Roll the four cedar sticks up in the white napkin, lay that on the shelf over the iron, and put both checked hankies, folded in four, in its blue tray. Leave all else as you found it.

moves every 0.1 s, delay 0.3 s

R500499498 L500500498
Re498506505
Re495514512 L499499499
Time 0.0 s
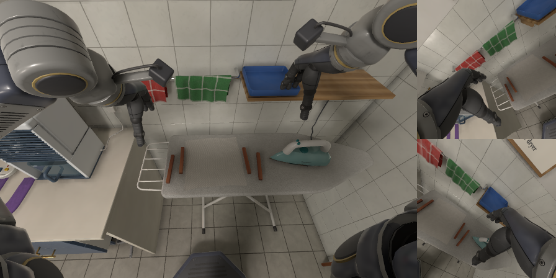C550 R552561335500600500493500600096t515488623i521606624m504606625r487607622l472604602e617549283 L462569322500600500507500400096t515512623i521394624m504394625r487393622l472396602e391548288

R499500499e492517516
Re494511511
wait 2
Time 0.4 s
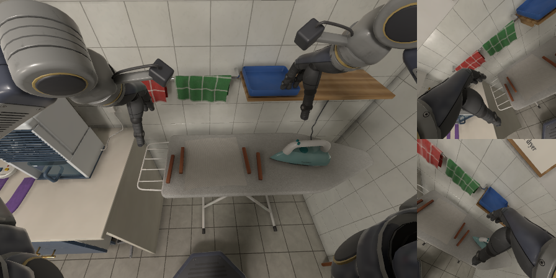C550 R552561335500600500493500600096t515488623i521606624m504606625r487607622l472604602e616552285 L461569322500600500507500400096t515512623i521394624m504394625r487393622l472396602e391548289

hold
B502496500
B506485500
L502500500 B512471499
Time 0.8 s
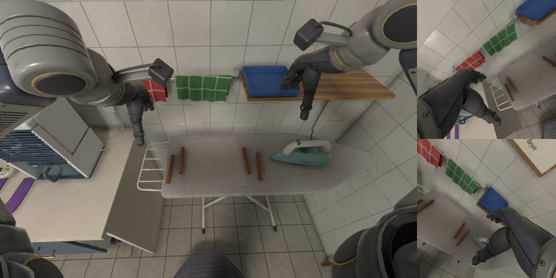C550 R552561335500600500493500600096t515488623i521606624m504606625r487607622l472604602e615554288 L461569322500600500507500400096t515512623i521394624m504394625r487393622l472396602e392548288

B516463499
B515464499
B511473499
hold
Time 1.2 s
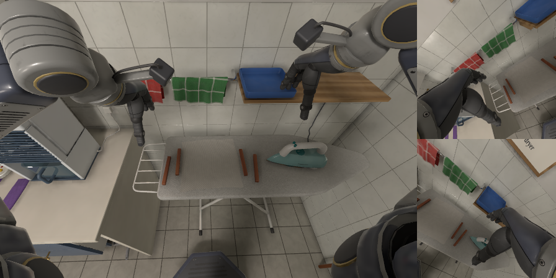C550 R553560336501600500493500600096t515488623i521606624m504606625r487607622l472604602e616554288 L462569323501600500507500400096t515512623i521394624m504394625r487393622l472396602e393548289

hold
hold
hold
hold
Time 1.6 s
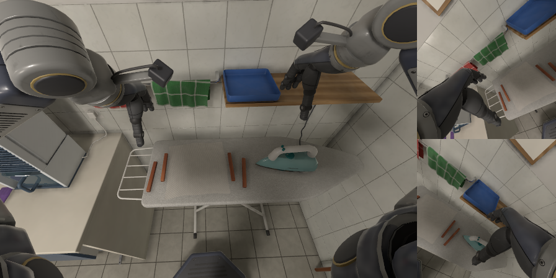C550 R551562334499600499493501600096t515488623i521606624m504606625r487607622l472604602e610554285 L460569321499600499507499400096t515512623i521394624m504394625r487393622l472396602e386548286

hold
hold
hold
hold
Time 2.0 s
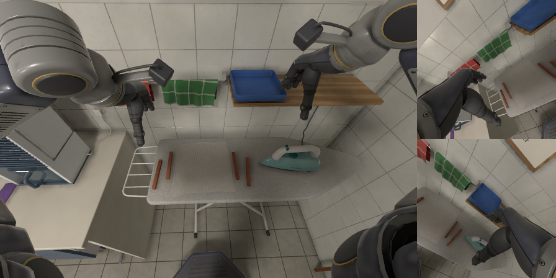C550 R553560335501600500493500600096t515488623i521606624m504606625r487607622l472604602e617554289 L462569323501600500507500400096t515512623i521394624m504394625r487393622l472396602e394548290

hold
R495499497 L495500497
R499503499e500504501 L499503499e501504501
R502510500e500510501 L502509500e501510501
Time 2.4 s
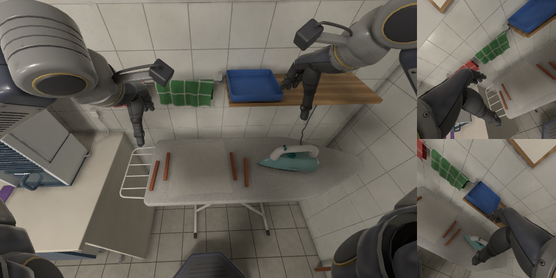C550 R552561335500600500493500600096t515488623i521606624m504606625r487607622l472604602e614554287 L461569322500600500507500400096t515512623i521394624m504394625r487393622l472396602e391548288

R503516500e500516500 L503516500e500516500
R502521500e500521500 L502521500e500521500
R500525499e500524500 L499525499e499524499
R498524498e500524500 L498524498e499524500
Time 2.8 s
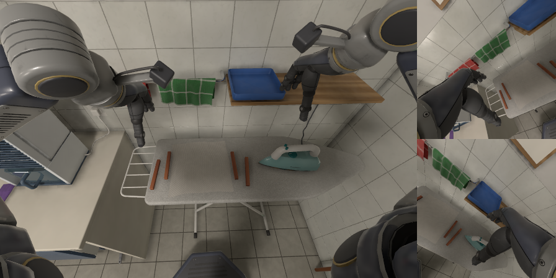C550 R552561335500600500493500600096t515488623i521606624m504606625r487607622l472604602e615554288 L462570322500600500507500400096t515512623i521394624m504394625r487393622l472396602e392548289

R498517498e500518501 L499518497e500519500
R499517498e500518501 L500518498e500519500
R500519498e499520501 L500519499e500521500
R501521499e500522501 L500520499e500522500
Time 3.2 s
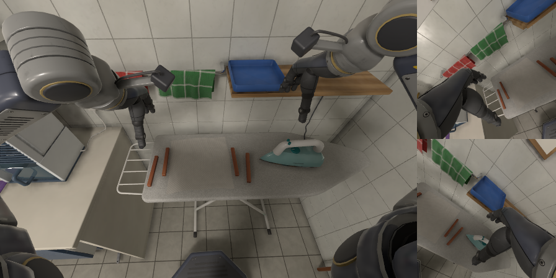C550 R552563335500600500493500600096t515488623i521606624m504606625r487607622l472604602e615555287 L462571322500600500507500400096t515512623i521394624m504394625r487393622l472396602e391549288

R500521499e500522501 L500521499e500522500
R499520499e500521501 L500521499e501522501
R499520498e500520501 L499520498e500521500
R500519498e500520500 L499519498e500520500
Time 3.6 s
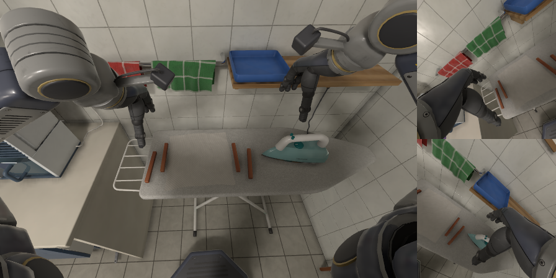C550 R552562335500600500493500600096t515488623i521606624m504606625r487607622l472604602e615554287 L462570322500600500507500400096t515512623i521394624m504394625r487393622l472396602e391547288

R500517499e500519501 L500518498e500519500
R500514499e499516502 L500514499e501516500
R500508499e498510502 L500507499e501511501
hold
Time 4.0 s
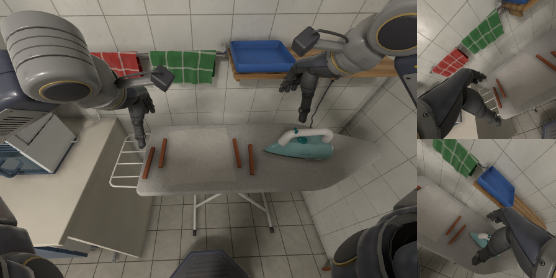C550 R552563335500600500493500600096t515488623i521606624m504606625r487607622l472604602e615555287 L462571322500600500507500400096t515512623i521394624m504394625r487393622l472396602e391548289

R499499498
hold
hold
hold
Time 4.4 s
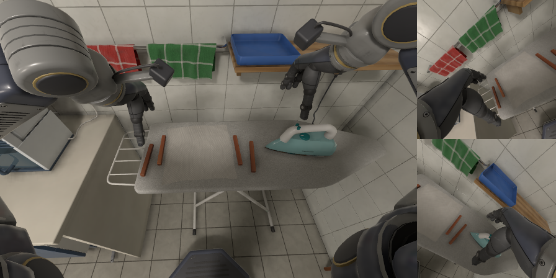C550 R552561335500600500493500600096t515488623i521606624m504606625r487607622l472604602e615555288 L462569322500600500507500400096t515512623i521394624m504394625r487393622l472396602e392548289

L497501503500504500500t500499500i500501500r500504500l500503501e495502494
L494501507500508500500t500489503i500505502m500503501e489504488
L492501508500509500500t500498501i500502501m500503500l500501501e487502485
L491502508500510500500t500499501i500501501m500503500e486502483
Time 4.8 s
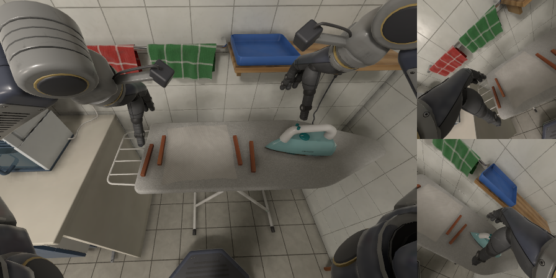C550 R552561335500600500493500600096t515488623i521606624m504606625r487607622l472604602e615555288 L462569323500600500506500400096t515512623i521394624m504394625r487393622l472396602e392548289

L491503508500511500500t500503499e487508485
L491504509501512500500t500501500
R500500499 L491505510501513500500
L491507510500513499500
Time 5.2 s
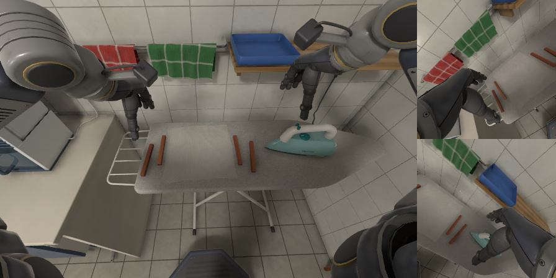C550 R552561335500600500493500600096t515488623i521606624m504606625r487607622l472604602e615554288 L458570327500600499491499400095t515508624i521398625m504397626r488397622l472398603e387549282

L491509510500513499500
L491510510500514500500
L492511510500514500500
L492513511501514500500
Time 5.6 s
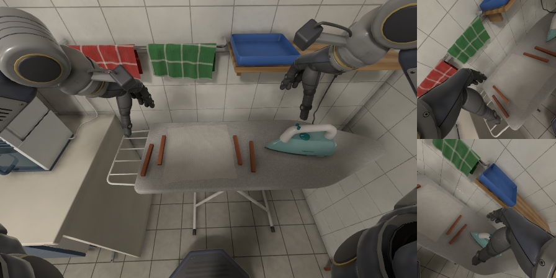C550 R552561335500600500493500600096t515488623i521606624m504606625r487607622l472604602e615555288 L454573332500600500472500404096t515509624i521398625m504397625r488397622l472398603e383557278

L492514511501515500500e499517495
L492515510500516500500
L492516510500516500500
L493518510501515500500
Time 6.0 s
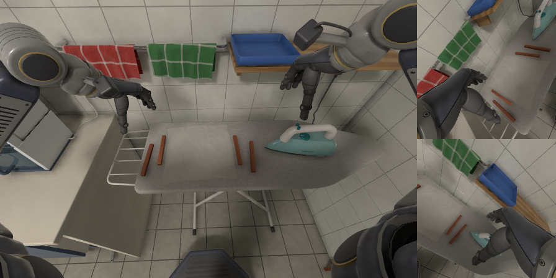C550 R552561335500600500493500600096t515488623i521606624m504606625r487607622l472604602e615554288 L450578337500600500451500413096t515509624i521398625m504397625r488397622l472398603e382566276

L493519509501515500500
L494519509500516500500
L495520509500516501500
L496520508501515501500
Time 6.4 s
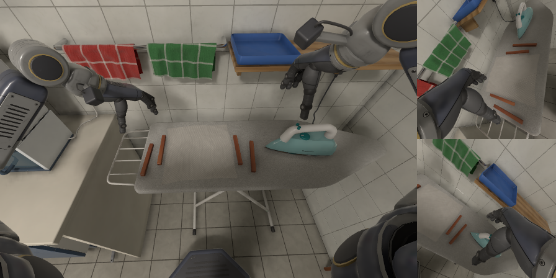C550 R552560335500600500493500600096t515488623i521606624m504606625r487607622l472604602e615554288 L447586342500600500432500427096t515509624i521398625m504397625r488397622l472398603e383573275

L495520508501515500500e505507504
L496521508500515500500
L497521508500514500500
L497522507500514500500
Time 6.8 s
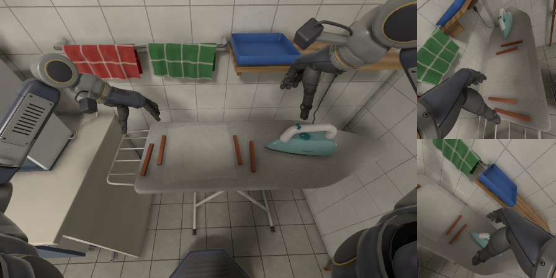C550 R552560335500600500493500600096t515488623i521606624m504606625r487607622l472604602e615554288 L445595346500600500416500445096t515509624i521398625m504397625r488397622l472398603e386579276

L497525506500514500500
L498528505501513500500
L498531505501513500500
L498532504500512500500e509506507
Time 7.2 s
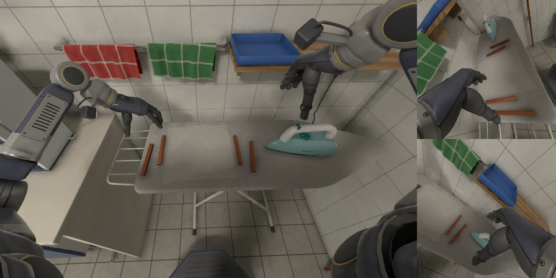C550 R552560335500600500493500600096t515488623i521606624m504606625r487607622l472604602e615554288 L443605350500600500406500466096t515509624i521398625m504397625r488397622l472398603e389582279

L499531504500511500500e508504507
L498530504501510501500
L499528503501510501500
L499524502500509500500
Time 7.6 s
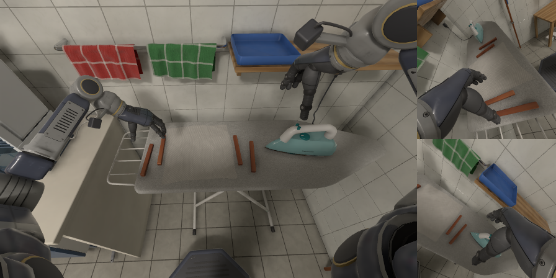C550 R552561335500600500493500600096t515488623i521606624m504606625r487607622l472604602e615555288 L442619353501600500401500484096t515509624i521398625m504397625r488397622l472398603e393587281

L500514500
hold
hold
hold
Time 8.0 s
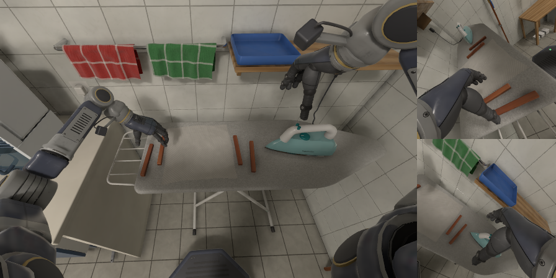C550 R552561335500600500493500600096t515488623i521606624m504606625r487607622l472604602e615554288 L442631354500600500400500498096t515509624i521398625m504397625r488397622l472398603e397589284

hold
L500499500
L500501500t500495500i500505500m500504500r500505500l500502501
L500505499
L499509499m500504500
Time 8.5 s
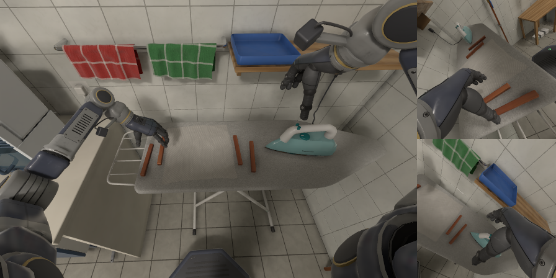C550 R552561335500600500493500600096t515488623i521606624m504606625r487607622l472604602e615554288 L442631354500600500400500498096t515509624i521398625m504397625r488397622l472398603e397590284

L499510499t500492502i500503501l500503501
L499511499t500501500i500500501l500499500
L499513499t500498501i500504501m500502500l500501501
L499513499t500487502i500510501m500505500
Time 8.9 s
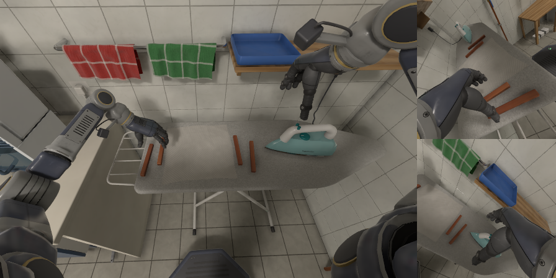C550 R552561335500600500493500600096t515488623i521606624m504606625r487607622l472604602e615554288 L442634355500600500400500498088t515504624i521403625m504401625r488402622l472400604e397591284

L499513499t500502499i500499499m500501500l500499500
L499513499t500497500i500498500m500501500l500501500
L499512499t500490500i500503501m500503500e501501500
L499510499t500506499i500499500m500499500
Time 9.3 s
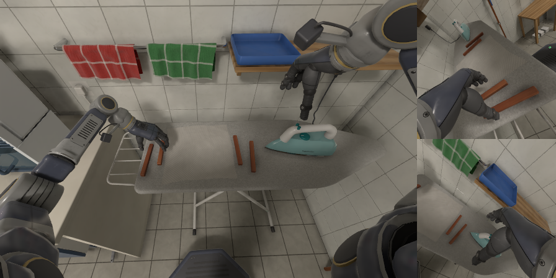C550 R552561335500600500493500600096t515488623i521606624m504606625r487607622l472604602e615554288 L441639355500600500400500498078t515499626i521408627m504404625r488402622l472401605e399593284

L499509499t500499500i500502500m500501500
L500507499t500512497i500494498m500496500
Lt500507498
L500500499t500506498
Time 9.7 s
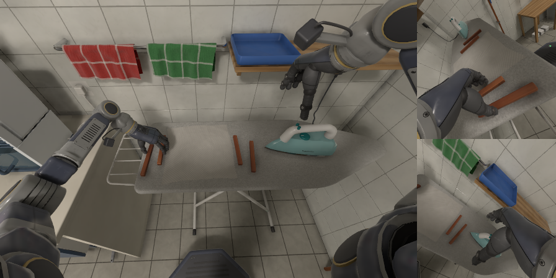C550 R552561335500600500493500600096t515488623i521606624m504606625r487607622l472604602e615554288 L441645355500600500400500498071t515494627i521409627m504406625r488402622l473405607e399594283

hold
hold
hold
hold
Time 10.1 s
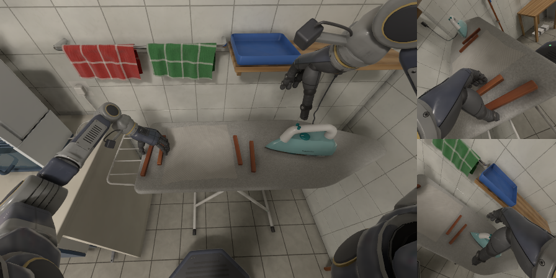C550 R552561335500600500493500600096t515488623i521606624m504606625r487607622l472604602e615554288 L441647355500600500400500498086t515504624i521403625m504403626r488402622l473405607e400595283

L501498498
hold
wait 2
Lt500490500i500509500m500508500r500508500l500506502
L500500499t500486500i500513500m500512500r500512500
